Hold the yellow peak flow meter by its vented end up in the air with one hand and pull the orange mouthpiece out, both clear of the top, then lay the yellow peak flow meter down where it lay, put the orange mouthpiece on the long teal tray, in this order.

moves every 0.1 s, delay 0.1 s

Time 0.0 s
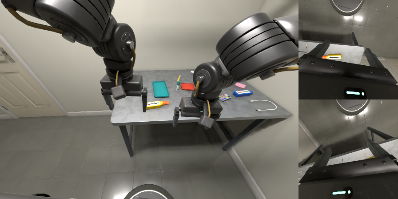C543 R541586303500600500400500506110e602504301 L482569310500600500400500506110e424475287

hold
B505500504
B518500515
B534501528
B546502539
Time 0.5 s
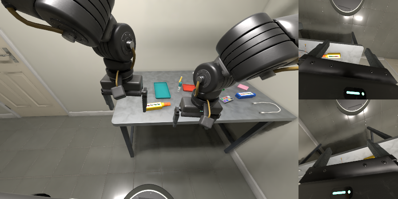C543 R541585304500600501400500506110e602504300 L482568311500600501400500506110e425475288

L498503507 B551502543
R498501503 B549502540
B540501532
B524501520
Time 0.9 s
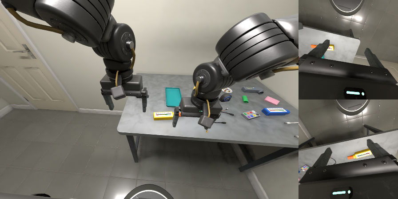C543 R541586303500600500400500506110e603504296 L482569310500600499400500506110e425475284

R501498495
R502498495
hold
hold
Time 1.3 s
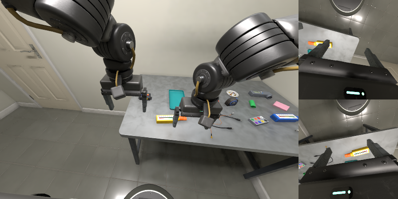C543 R541585304500600500400500507110e602504302 L482569310500600500400500506110e424475288

hold
R504501509498506501460e506499496 L505507508499492499462
R509501515497513503460e513497491 L511513513497483498500
R515502523496520505460e519497487 L518520520496474496500
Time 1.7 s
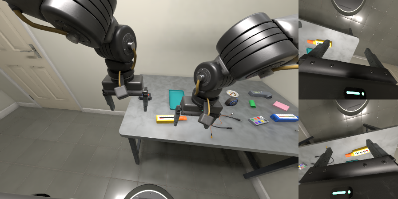C543 R542586305499600499401499512099e603504300 L483571312501600499400501499103e425475288

R518503529495525506462e521503490 L522524526495469495500
R519503534495528506500 L524527530495466495500
R519503535494529506500 L524528530495464495500
R519504534494529506500 L524527529495465495500
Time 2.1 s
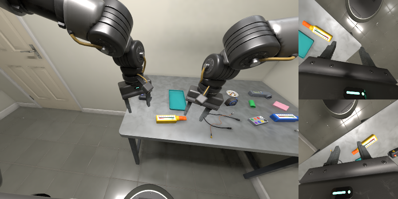C543 R549587317489599493412494546054e611505296 L492581322509599494410505456072e429485301

R519503535495530506500 L525527529495464494500
R519503535495530506500 L525528530495464494500
R519503536494530506500 L524531531495464494500
R520504537494530506500 L523536531495465494500
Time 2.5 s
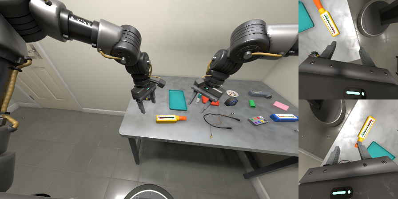C543 R557588332477597492440493580054e619513297 L502593335519598493444505417072e433498314

R520505537495529506500 L522540529495467495500
R519508535495528506500 L520543525496471496500
R517511533495527506500 L517545521497475496500e511539517
R514512527496522504500 L512539515499482497500
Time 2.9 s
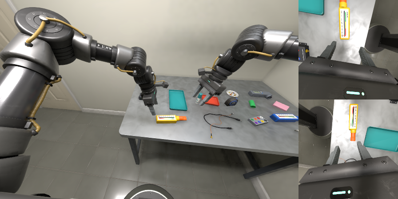C543 R565591347466594495478497598054e622520298 L510610346528596497487501401072e437515323

R510511520497517503500 L508530510499488498500
R505506511 L504516505500494498500
R502502503500503501500 L501506502
hold
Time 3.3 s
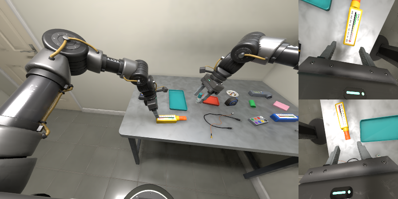C543 R568595355461592498498501600054e623525299 L513620350531595500502499400072e440526327

hold
hold
hold
L503512499
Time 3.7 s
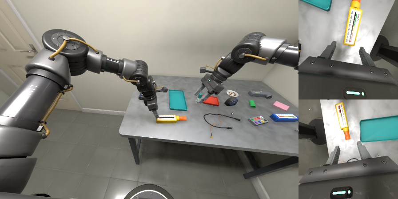C543 R568595354461592499498501600054e624526299 L513620350531595500501500400072e439526328

L508525498500499501500
L511535498
L512536498
L509530498
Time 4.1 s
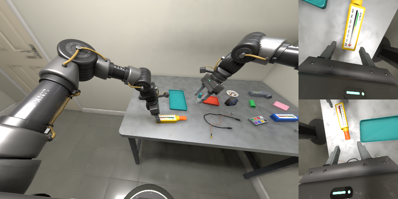C543 R568595354461592499498501600054e623526299 L517633349530596500502499400072e445535329

L506521498
L503510499501499500500
hold
hold
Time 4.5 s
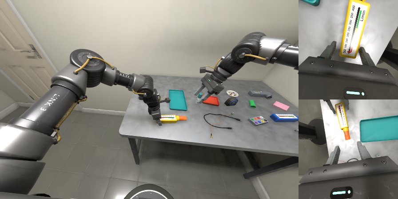C543 R568595354461592499498501600054e624526299 L519638349530595501503500400072e447539330

L499500500500500500460
L499500500500500500460
L500500500500500500460
L500500500500500500460
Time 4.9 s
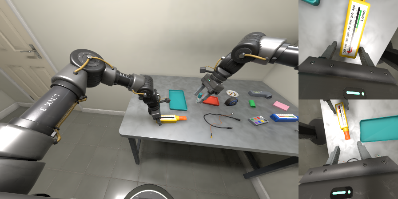C543 R568595354461592499498501600054e624526299 L519638349530596501503500400061e447539330

L500500500500500500460
L500500500500500500490
L500498500500500500490
L500491500500500500490
L500480500
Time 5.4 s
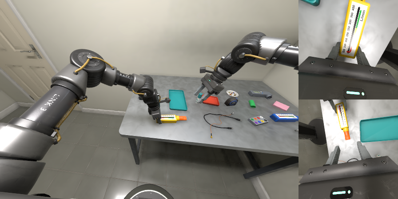C543 R568595354461592499498501600054e624526299 L519638349530596501503500400048e447539330

L500467500
L500457500
L500450502e495464491
L500450504e496466490
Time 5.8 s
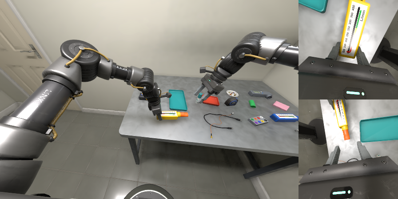C543 R568595354461592499498501600054e624526299 L519624349530596501503500400048e445527328

L500457506500501500500e497471490
L499468506
L500482505
L500494502
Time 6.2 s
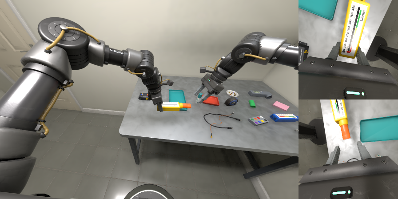C543 R568594354461592499498501600054e624526299 L518608351529596501502500400048e444519325

hold
hold
R490507500
R479515500
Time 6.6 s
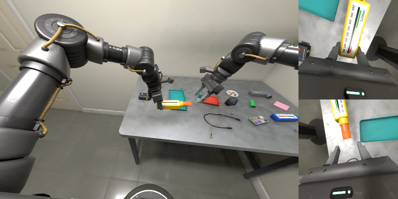C543 R568595355461592499498500600054e624526299 L518607352529596501502500400048e444518324

R471523499500500499500e490511512
R471526499e489511512
R478523499501500500500
R487518499
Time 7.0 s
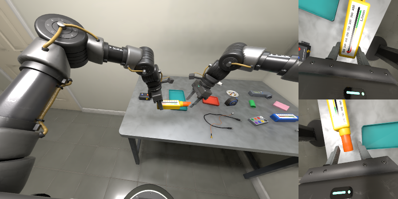C543 R557604354462593499498501600054e620529303 L519607352529596501502500400048e445518324

R494509500
R498503500
hold
R500500499500500500460
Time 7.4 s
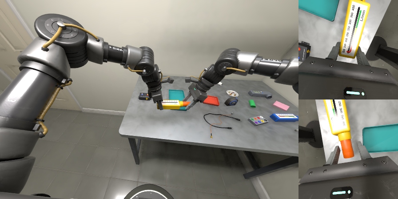C543 R555608354462592499498500600054e618532305 L518607352529596501502500400048e444518324

R500499500500500500460
R500500500500500500460
R500500500500500500460
R500500500500500500468
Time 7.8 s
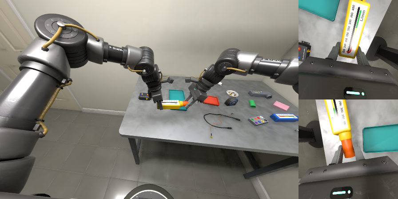C543 R555608354462592499498500600031e619532305 L518607352529596501503500400048e444518324

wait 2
R502499500
R505500500 L499499499
R509500500 L497499499
R514501500 L495500500
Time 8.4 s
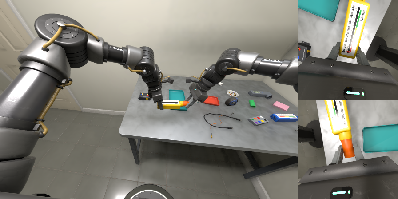C543 R556607354461592499497500600031e619533305 L519607352530595501503501400048e445518324

R519501501 L492500500
R524501501 L488500500
R523500501 L488499501
R515499500 L494499500
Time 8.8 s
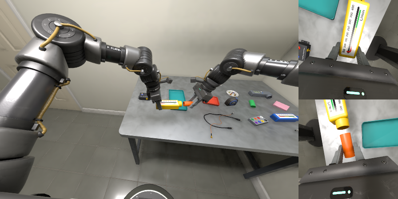C543 R562608354461592499498500600031e622533303 L516607352530595501502500400048e443518324

R512500499 L496500500
R508500499 L498500500
R504500500
hold
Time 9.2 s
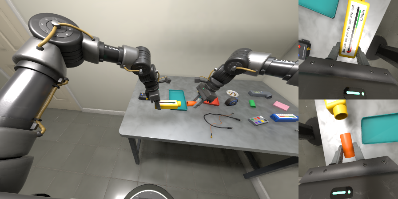C543 R566608354462592499498500600031e624532301 L515607352530596501502500400048e441518324

R500500500
hold
R500501501500501500500 L500501499
R498502507500504500500 L502510498
R496504515500509500500 L504521496500500499500
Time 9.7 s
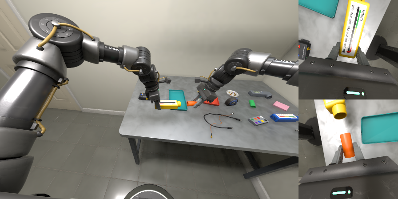C543 R566608356462592500500500600031e624533302 L515608352529596501502500400048e441519325

R495507524500514500500 L506533495
R494509531500517500500 L507541494499500499500
R493510535500520500500 L506545495
R493510537501521500500 L504543496
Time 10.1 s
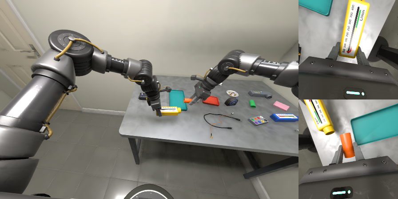C543 R564611365462592507519501598031e620535305 L518622350530595500502499400048e444526327

R492511538501522500500 L502535497
R492511539501523500500 L501526499
R492511539501523499500 L500517500
R493511538501522499500 L500512500
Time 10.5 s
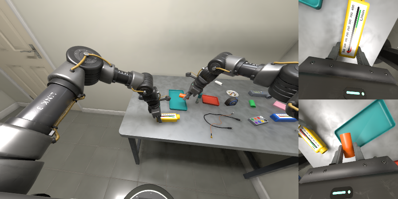C543 R561615381466592518549501587031e611540311 L519635349530595500502499400048e446537330

R493510536501521500500 L500506500
R494509533501519500500 L500503500
R496507527501516500500
R497506520500512499500 L500500499500500500522
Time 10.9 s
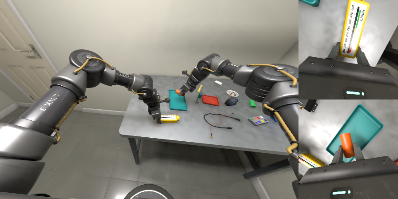C543 R558620397473592528573500568031e595546319 L519638349530595500502500400048e447540330

R499503511500507499500
hold
hold
R500499500
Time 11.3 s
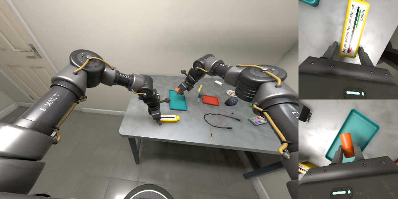C543 R558621400476592530577500563031e591547320 L519638349530595500502500400070e447540330

hold
hold
hold
hold
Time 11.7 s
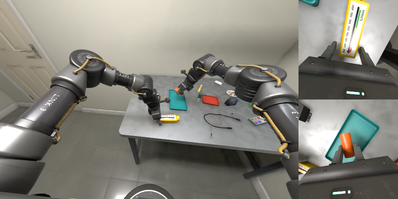C543 R558621400476592530577500563031e591547320 L519638349531595500502499400070e447540330

R500509500 L497491500
R500519500 L493481499
R500528499 L490468497e486473496
R500530500501500501500 L487459493e483465493
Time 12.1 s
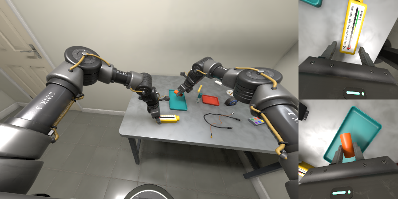C543 R558626400476593529577500564031e591549320 L517633349531595500502500400070e445537330

R500527499 L486454487
R500520499 L486456483
R500513500 L488462482
R499510500 L491471485
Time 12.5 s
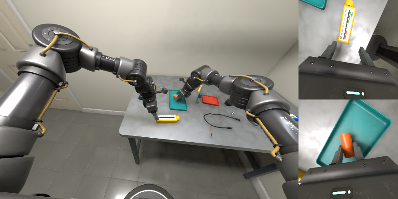C543 R558636400475592530577500564031e591556320 L512615343531595501502500400070e437523327

R500506500 L495484491
R500503500
hold
R500500500500500500521
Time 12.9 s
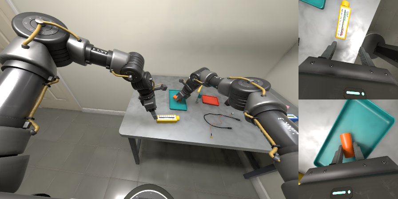C543 R558638400475592530577500563031e590558320 L510609340531595500502500400070e433517324

hold
hold
hold
hold
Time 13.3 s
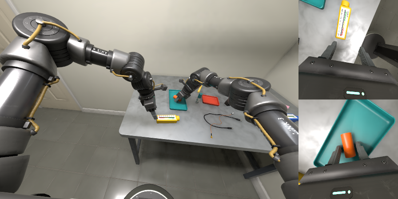C543 R558638400475592530577500564052e590558320 L510609340531595500502500400070e433517324

hold
R500499499
R501492499
R502484498
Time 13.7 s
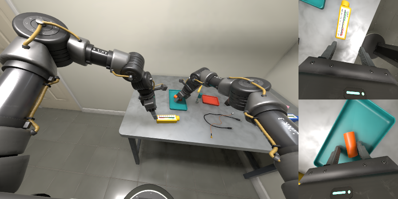C543 R558638399475592530577500564052e591558320 L510610340531595500502499400070e433517324

R503474496
R504467494
R504460494
R505459493
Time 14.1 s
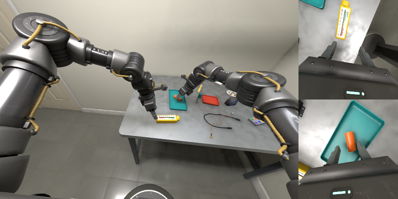C543 R559627398475592530577500563052e595552319 L510610340531595500502499400070e433517324

R504465494
R503474495
R501486498
hold
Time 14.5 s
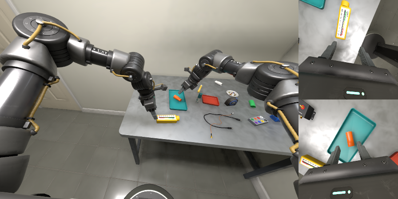C543 R561613396475592530577500564052e599543317 L510609340531595500502500400070e433517324

R500500500
hold
hold
hold
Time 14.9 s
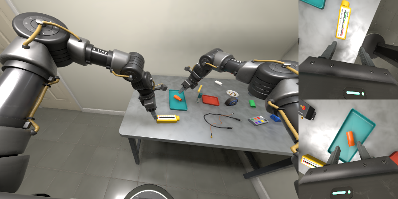C543 R561613396475592530577500564052e599542317 L510610340531595500502500400070e433517324

hold
hold
hold
hold
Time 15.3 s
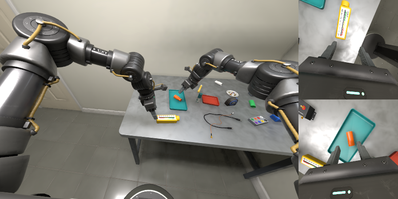C543 R561613396475592530577500564052e599542317 L510610340531595500502500400070e433517324

hold
hold
hold
hold
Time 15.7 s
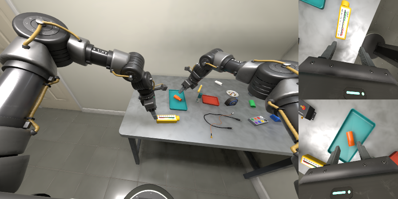C543 R561613396475592530577500564052e599542317 L510610340531595500502500400070e433517324

done
